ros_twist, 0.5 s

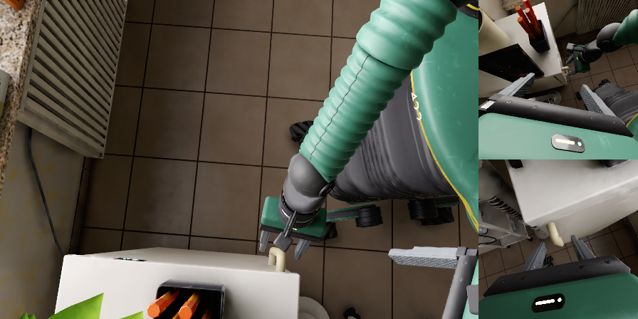R 470 219 785, 15 43 -89, 94 -34 0, 61. L 372 289 1068, 47 -7 -88, -59 -77 -25, 110. Base. Camera 552 189 1593, -3 -20 -98, -99 13 0

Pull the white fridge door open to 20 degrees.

right_twist: {linear: {x: 0.005, y: 0.018, z: -0.039}, angular: {x: 0.00, y: 0.01, z: 0.01}}
right_gripper: {position: 0.039}
left_twist: {linear: {x: 0.001, y: 0.001, z: 0.000}, angular: {x: 0.00, y: 0.00, z: 0.00}}
left_gripper: {position: 0.110}
cmd_vel: {linear: {x: 0.000, y: 0.000}, angular: {z: 0.000}}
